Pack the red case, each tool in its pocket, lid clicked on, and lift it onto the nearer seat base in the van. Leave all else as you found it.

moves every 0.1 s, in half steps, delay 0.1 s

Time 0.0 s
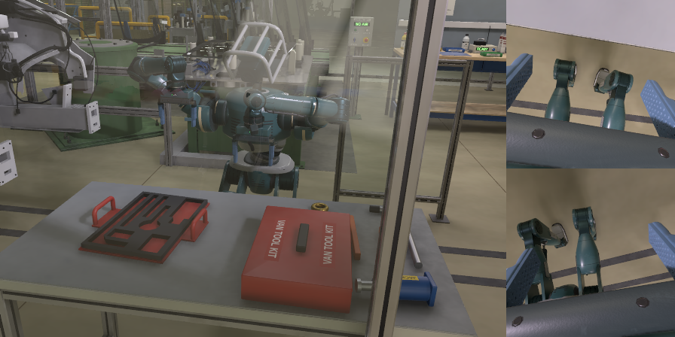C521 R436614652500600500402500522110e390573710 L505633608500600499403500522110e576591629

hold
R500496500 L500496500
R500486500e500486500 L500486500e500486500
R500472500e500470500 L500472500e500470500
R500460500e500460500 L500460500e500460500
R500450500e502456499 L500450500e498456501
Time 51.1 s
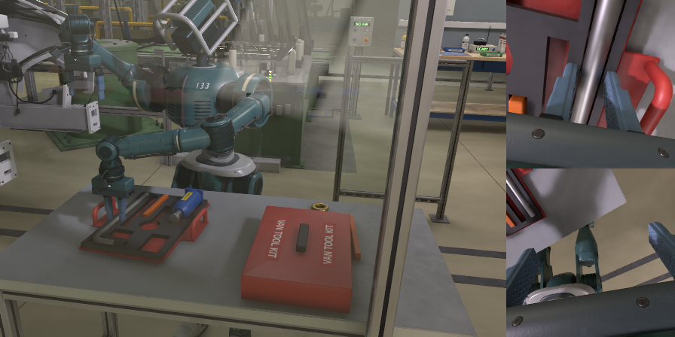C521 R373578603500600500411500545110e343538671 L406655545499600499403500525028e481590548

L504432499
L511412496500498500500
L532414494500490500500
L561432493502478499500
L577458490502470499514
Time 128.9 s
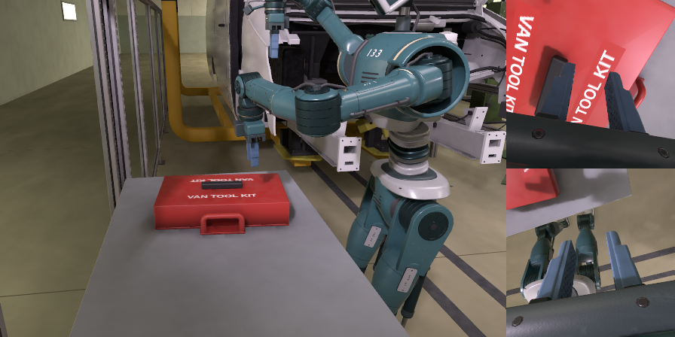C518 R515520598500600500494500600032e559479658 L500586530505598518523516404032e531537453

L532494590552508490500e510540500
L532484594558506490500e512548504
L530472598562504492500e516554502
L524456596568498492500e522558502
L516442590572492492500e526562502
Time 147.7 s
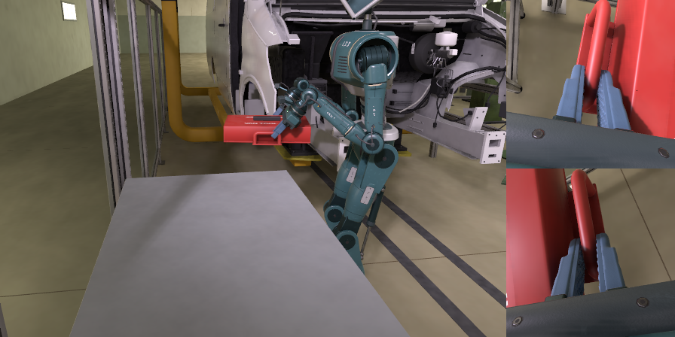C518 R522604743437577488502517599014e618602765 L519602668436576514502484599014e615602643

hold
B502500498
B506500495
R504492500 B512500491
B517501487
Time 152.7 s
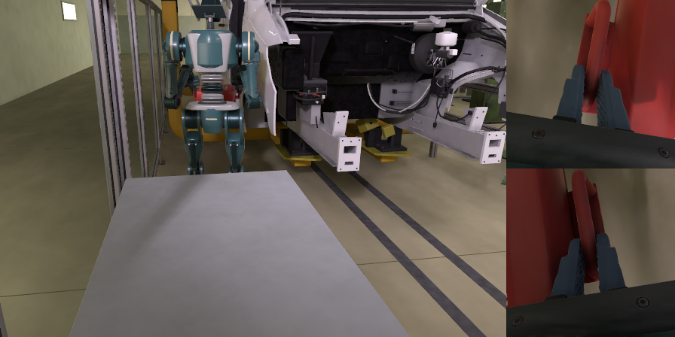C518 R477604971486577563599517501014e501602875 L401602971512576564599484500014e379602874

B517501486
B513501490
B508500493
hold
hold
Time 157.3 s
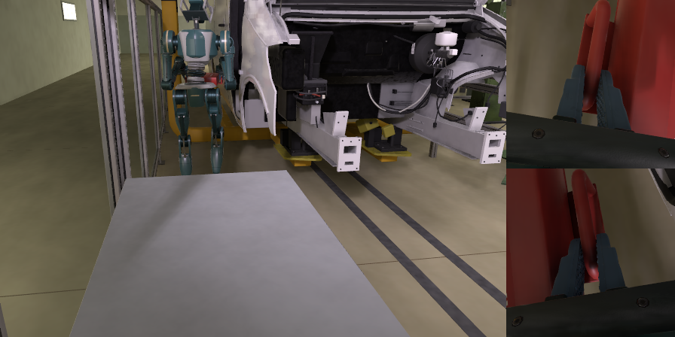C518 R431604999487577563599517501014e455602999 L355602999512576564599484500014e334602999

B554513502
B550513502
B546512502
B542511501
B538509501
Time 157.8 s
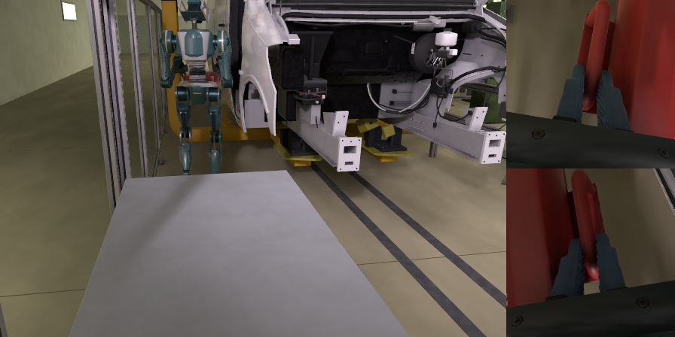C518 R423604999486577562599517501014e448602999 L347602999512576564599484501014e326602999

B533508501
B529507501
B525507501
B521505501
B516504501
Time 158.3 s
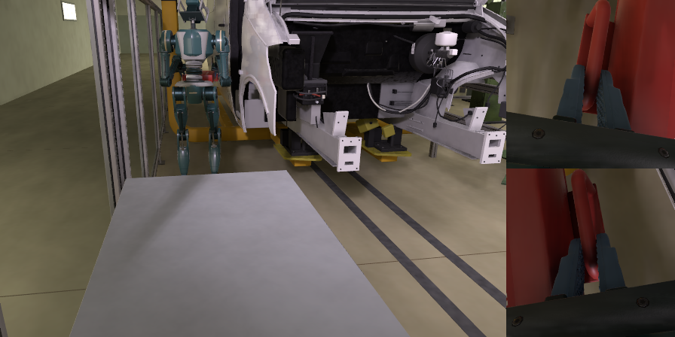C518 R418604999486577562599517502014e443602999 L342602999512576564599484501014e321602999

B511503500
B505502500
hold
hold
hold
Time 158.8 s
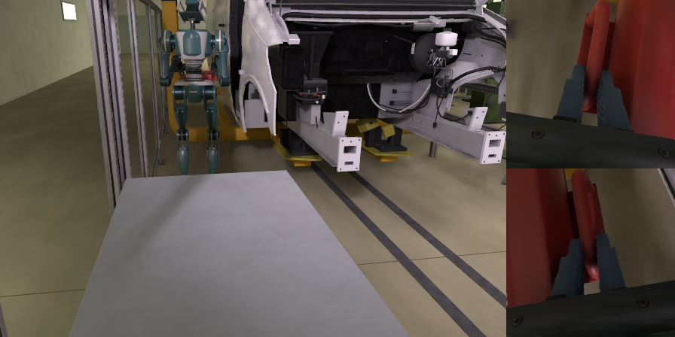C518 R416604999486577562599517502014e441602999 L341602999512576564599484501014e320602999

hold
hold
R500490494500500500500 L500488494 B501500498
B503501490
B507503478
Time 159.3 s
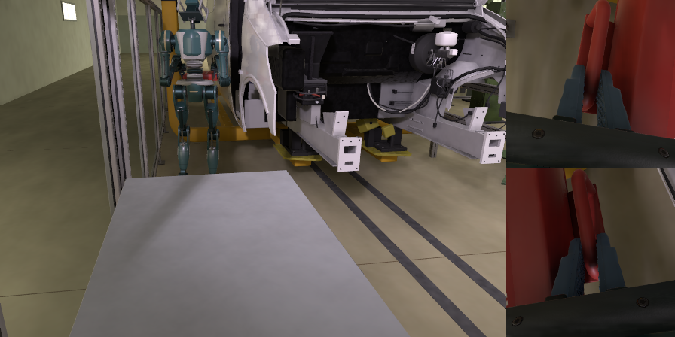C518 R417604999486577562599516502014e442602999 L341602999512576564599484501014e320602999

B512505466
B517507454
B520508444
B523508436
B525508430
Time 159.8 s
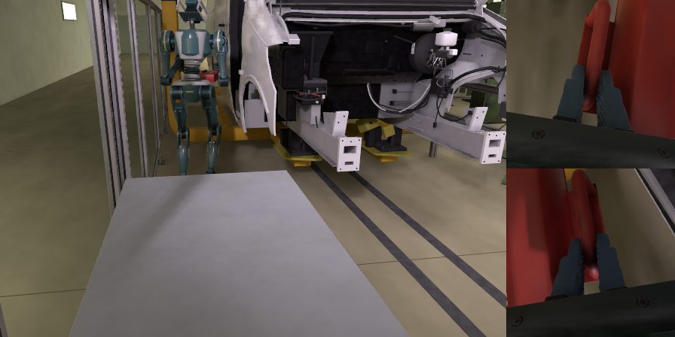C518 R428604999495577564598516488014e439602999 L353602999520576561598484487014e319602999

B527509425
B528510422
B529510421
B528509423
B526509426
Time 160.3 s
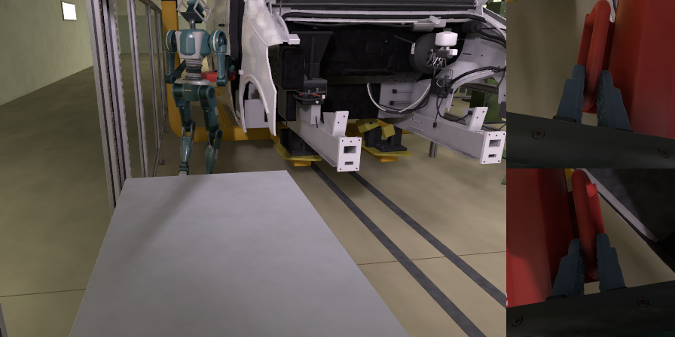C518 R451604999513577562591516462014e435602999 L381602999537576553591484461014e323602999

B524508431
B522508438
B519507447
B515506458
B511504469
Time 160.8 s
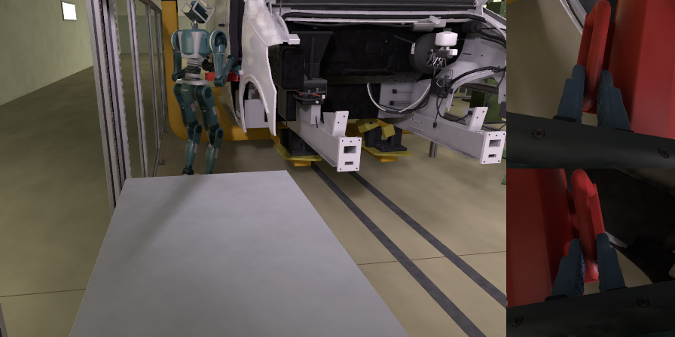C518 R470604999527577558579516441014e431602999 L410602999548576543578484440014e334602999

B507502481
hold
hold
hold
hold
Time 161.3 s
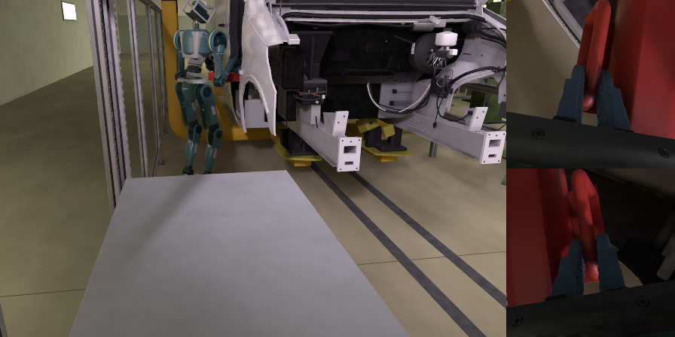C518 R474604999531577556575516436014e430602999 L418602999551576540574484435014e338602999

hold
R498488496
R502472502 L502472502
R506456510502500498500 L506454512
R512442518508500496500 L512436520506500494500
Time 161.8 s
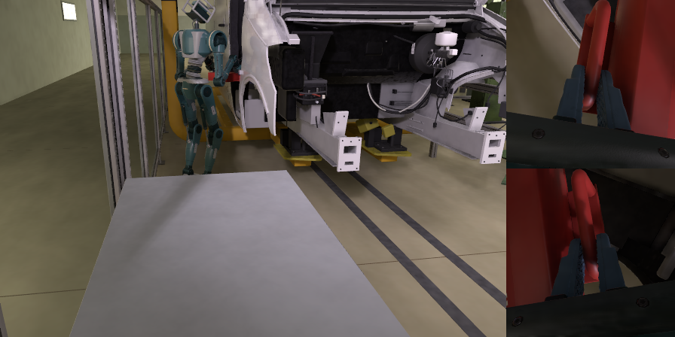C518 R475602999531577555575516436014e431602999 L418601999551576540575484435014e339602999

R514436520512500492500 L514432520512498490500
R514432520514500488500 L516428520514498488500
R512432520514500490500 L514428520514498488500
R512432522514500490500 L514428520512498488500
R512432524514500490500 L516428522512500488500
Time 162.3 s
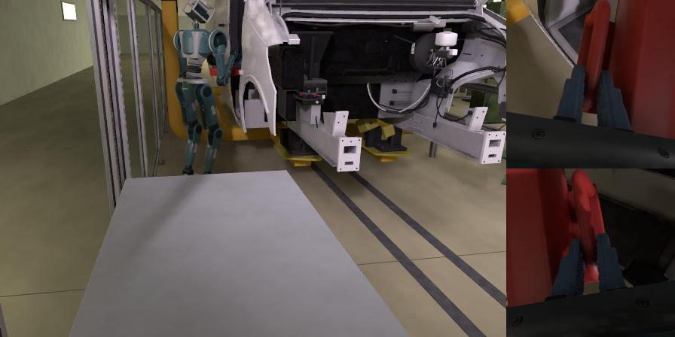C518 R479588999536570561576516437014e437601999 L422587999556569546573485434014e347601999

R512432526512500490500 L516428522512500488500
R514432528510498492500 L516428524508500490500
R514432528 L518428526506500494500
R514432530 L520426528
R516434534502500500500 L522428530500500498500
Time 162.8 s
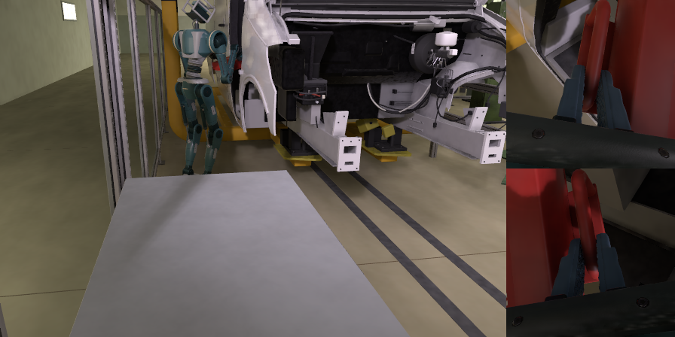C518 R484572999540563566577515438014e445598999 L427571999560562551572485433014e358598999

R520438538498500502500 L526434534496498500500
R526446542494500506500 L534444538494498504500
R532456544492498508500 L540454540490498506500
R534466544492498510500 L542464540490498506500
R532472542494498508500 L538470538490498506500
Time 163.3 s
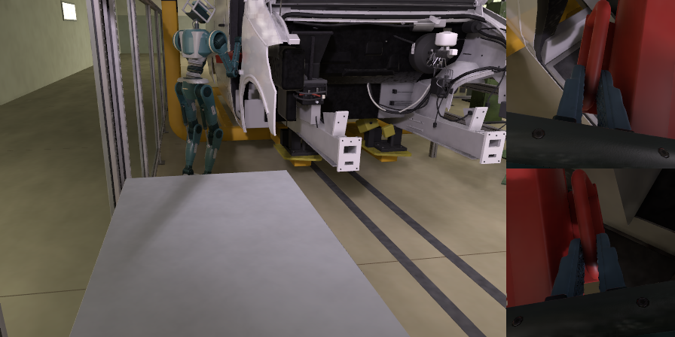C518 R492560999537569562576515437014e456587999 L435559999557568547573485433014e374587999

R524478532496498506500 L530474530494498504500
R514480522 L522478518496498502500
R504484510502498502500 L510482506
hold
hold
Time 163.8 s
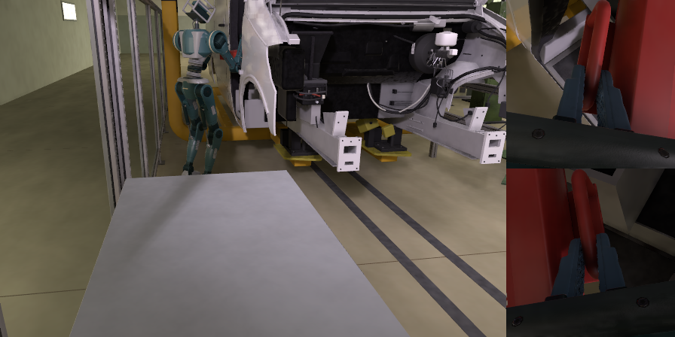C518 R499557999534574558575516436014e461578999 L443556999554573543574485434014e381579999

L498486492
hold
B504503493
B513508479
B522513464
B531517451
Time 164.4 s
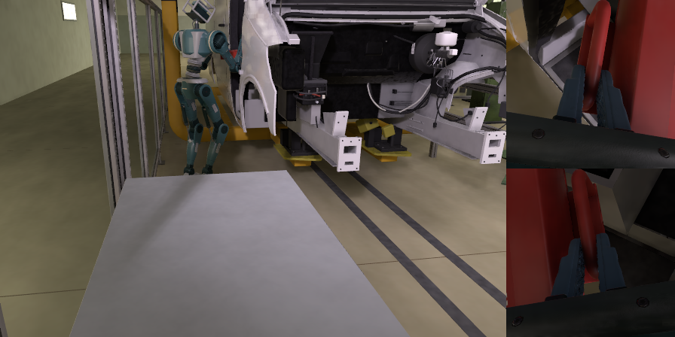C518 R501557999536574558574516434014e462578999 L446555999555572542572485432014e383579999

B538521440
B543524432
B545525428
B546525426
B545525428
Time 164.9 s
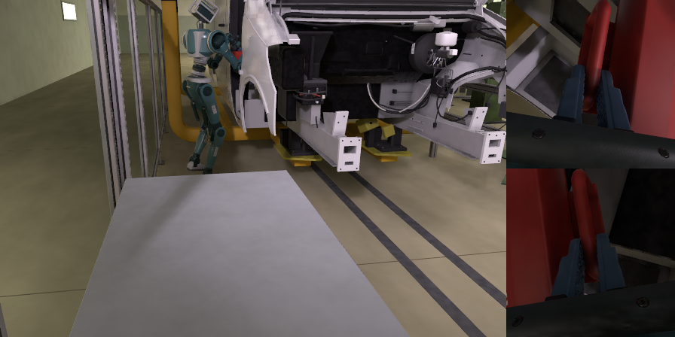C518 R524557999547574548557516419014e470578999 L481556999563573528555485418014e409579999

B542523434
B536520442
B529516453
B520512466
B511507481
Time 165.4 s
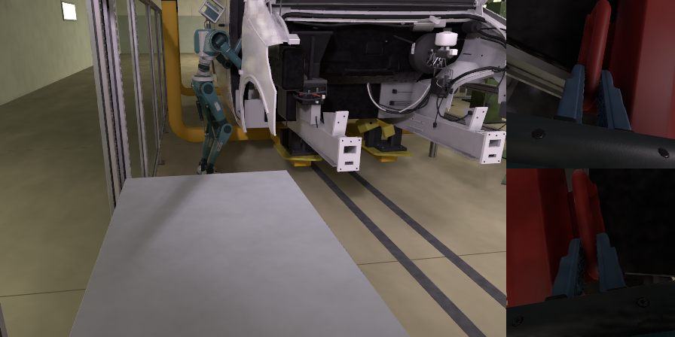C518 R545557999557574536537516408014e479578999 L518556999567573513535485408014e439579999

hold
hold
hold
hold
hold
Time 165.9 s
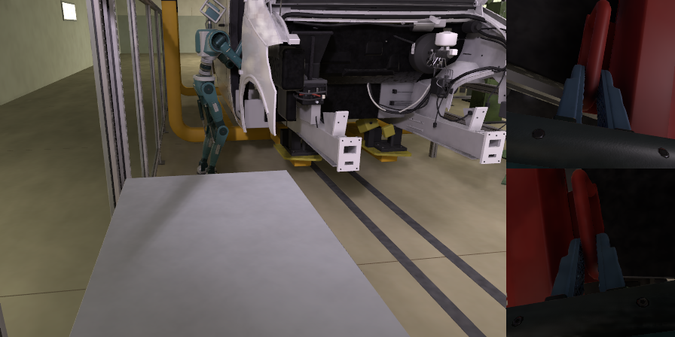C518 R547557999558574534534516407014e480578999 L522556999568573511532485406014e444579999

hold
hold
R500490518 L504488512
R510492536502500500500 L518488530
R520492554502502500500 L530488550498500500500
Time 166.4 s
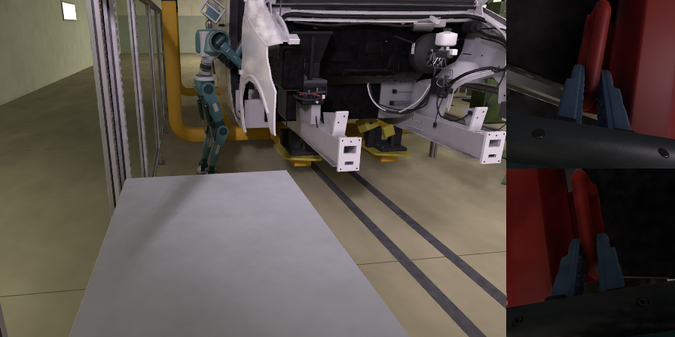C518 R548557999558574534534516407014e480578999 L523556999568573511532485406014e444579999

R522492564502502502500 L536488558498502500500
R524490566502502502500 L538486562498502500500
R524490566502502502500 L538486562500502500500
R524488566502502502500 L538484562500502500500
R522488568502502502500 L538484562500502500500
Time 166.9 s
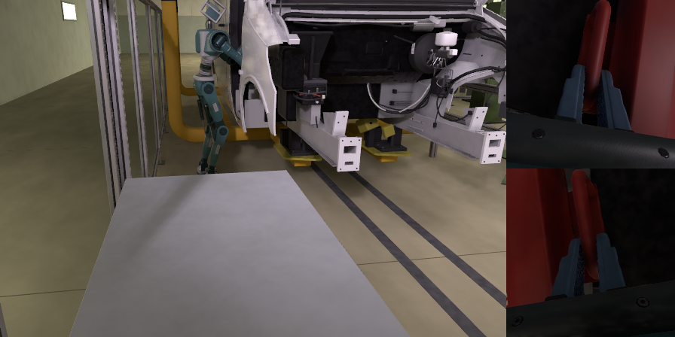C518 R556558999558575531531515406014e483570999 L534557999567574508529484405014e448571999

R522488568504502502500e520454522 L538482562500502500500
R522488568504502502500e522450518 L538484562498500500500
R524486566502502502500e520440522 L540482560498500500500
R522486566e520436520 L538482558498500500500
R518494558504500500500e514444518 L528488550
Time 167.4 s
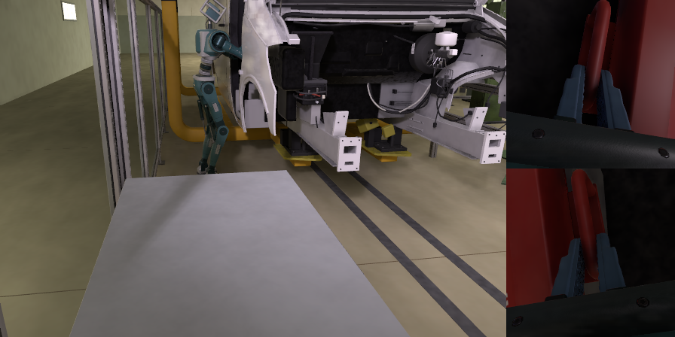C518 R565559999557577528526515405014e488557999 L546558999565576505525484405014e453557999

R512504544 L518498536500498500500
R504510526504498502500 L508504516
R496512510 L500506502498496500500
R490512502 L496506494
R488510500502500502500 L494508492
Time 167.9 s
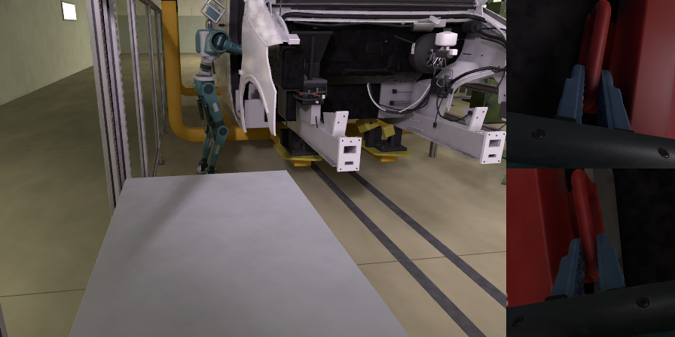C518 R570565999557578528526515405014e490549999 L552563999564577504525484404014e455549999

R490504502 L494510494
L494510494496498502500
hold
hold
R498508498500498502516 L502516498496498502516
R502506492 L506512500
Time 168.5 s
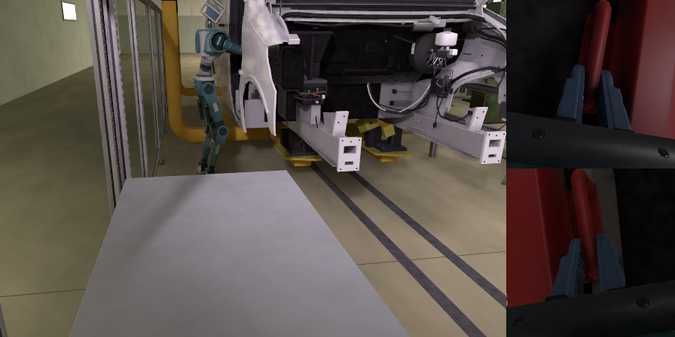C518 R570566999557577528526516405014e489550999 L552563999565576505525485404014e455549999

hold
hold
R502506492
L498504500500500502500
hold
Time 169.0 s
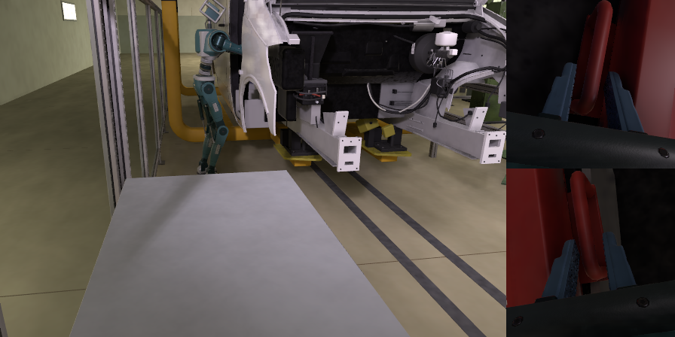C518 R570566999557577529526517405029e490550999 L552564999564576504526484405030e455548999

hold
hold
hold
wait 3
R498502498
hold
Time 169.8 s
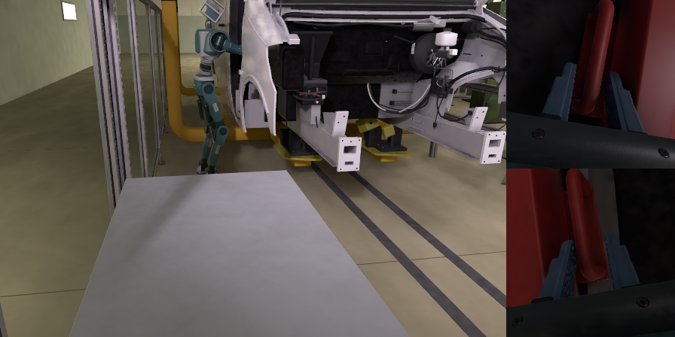C518 R570567999556578529526516405030e490550999 L552565999564577504526484405030e455547999

R500500500
hold
hold
L498500504
L498500508
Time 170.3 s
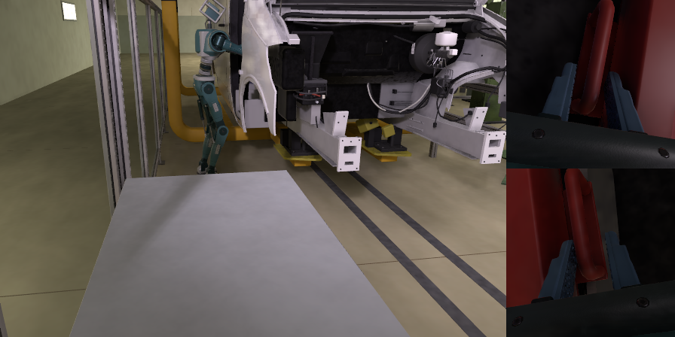C518 R570567999556578529526516405030e490551999 L552565999564577504526484405030e455547999

L498500508
hold
hold
hold
R500476500 L500476500
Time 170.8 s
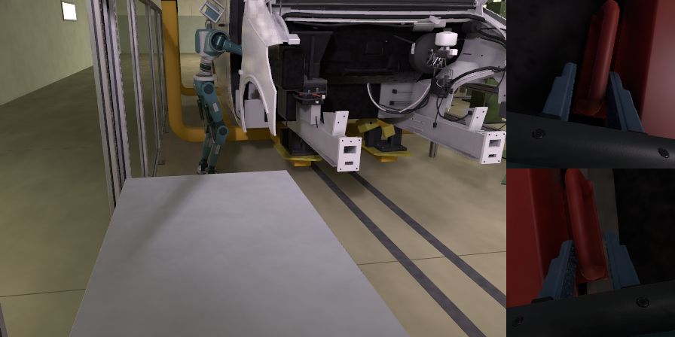C518 R570567999556578529526516405030e490551999 L552565999564577504526484405030e455547999

R500452498 L500452502
R498436496 L498436502
R494438490 L494438500
R478446476500500498500 L478446482500500498500
R462462460502500494500 L458460462502498494500
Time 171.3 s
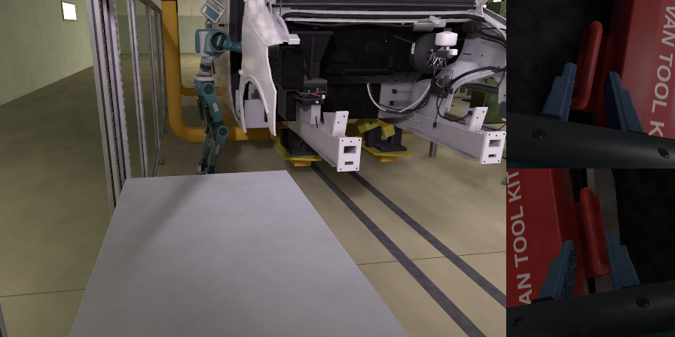C518 R569554999556578529526516405030e491545999 L551551999564577504526484405030e456541999

R450482448502498490500 L444480444502498490500
R444496446504496488540 L436492438504498488540
R440502444504496486540 L430498434504498486540
R438504444504496484540 L428500430504496484540
R438502442504496484540 L428500430504496484540
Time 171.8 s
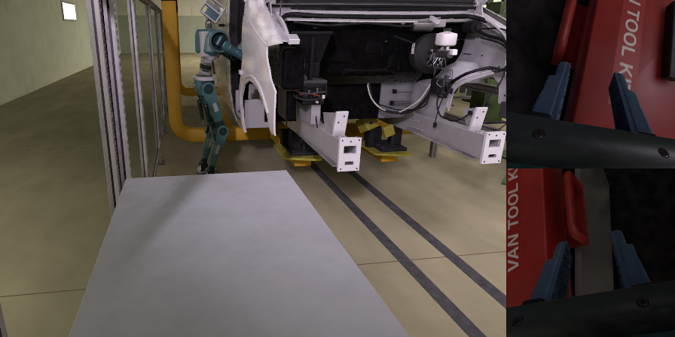C518 R555549999563570533530517406045e488562999 L535547999572569509526485405045e450562999

R438502442504496486540 L428500428504496486540
R436502444504496486540 L428500428504498486540
R436502444504496486540e474552448 L428500430504498484540
R440502446504496486534 L432500432504498486534
R444502450502496488500 L440500436502498490500e468540458
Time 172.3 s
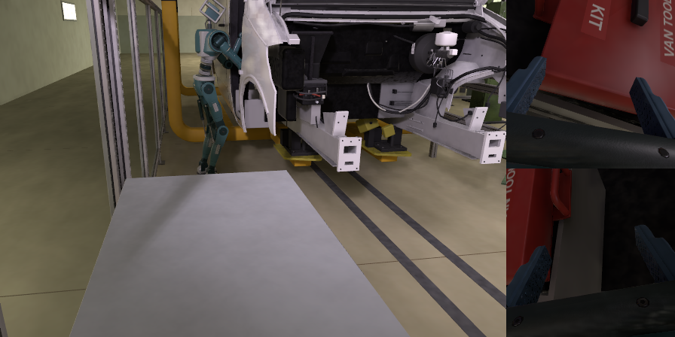C518 R539549999571559539536516408090e480579999 L515547999581557514527485405090e439580999

R456500464 L454500450500498494500
R472500478500500498500 L472500466
R486502492 L488500484
R496502498500500500500 L496502492500500500500
hold
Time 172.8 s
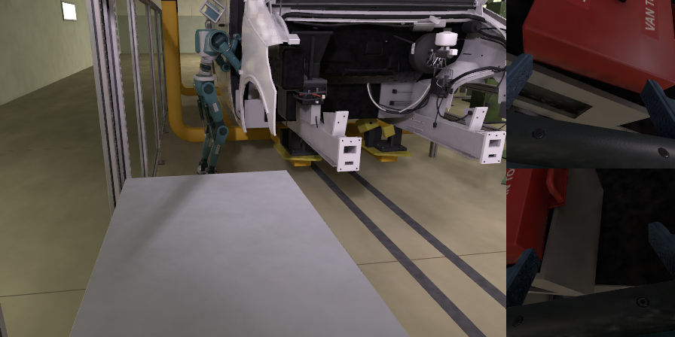C518 R530549999573555540538516409110e476585999 L507546999583554516528485405110e434587999

L500500500
hold
R500500500
hold
hold
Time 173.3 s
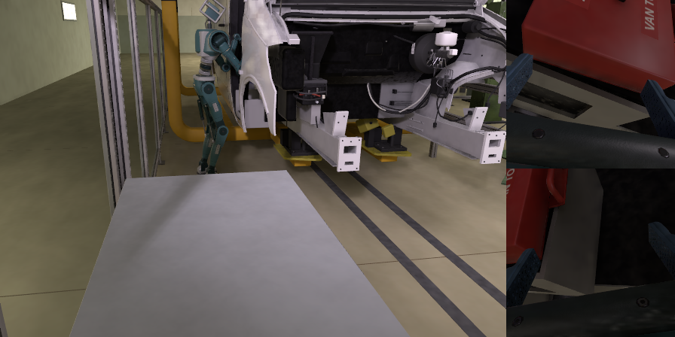C518 R530549999573555540538516409110e476585999 L507546999583554516528485405110e433587999

hold
hold
hold
hold
hold
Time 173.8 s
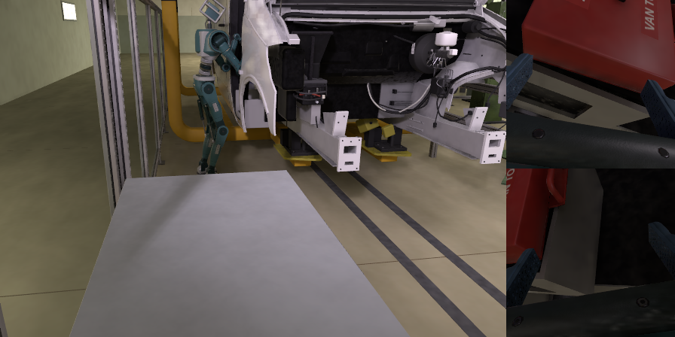C518 R530549999573555540538516409110e476585999 L507546999583554516528485405110e433587999

done
